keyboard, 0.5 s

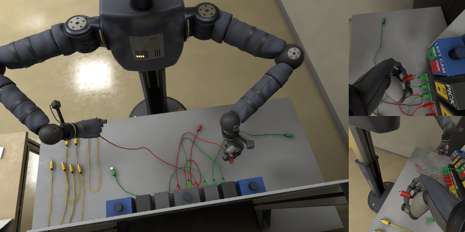R -329 891 363, -6 91 42, 99 0 15, 3, tips 17 34 106, 18 58 108, 6 45 62, -10 43 56, -22 42 51. L 237 940 214, -31 76 -57, -79 -54 -29, 4, tips 18 -33 106, 19 -59 107, 6 -45 63, -10 -42 56, -22 -42 51. Base. Camera 1108, 1 91 41, 100 -1 0

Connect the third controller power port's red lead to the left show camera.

R> x3 L> d28 f12 s47 k1 e8 j2 x4 thumb 1 0 1 index 0 2 -1 ring 0 -1 -1
